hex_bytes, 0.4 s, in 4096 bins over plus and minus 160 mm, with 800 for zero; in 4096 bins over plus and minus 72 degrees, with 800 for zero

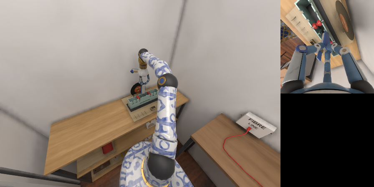R 23 496 666, 0 100 0, 52 0 86, 13, tips 0 -17 144, 6 3 146, -17 11 145. Base. Camera 1533, 0 68 73, 100 0 0

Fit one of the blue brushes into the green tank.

7D97F47F57E37CD7C4EE0800800800800800800800800800800800800
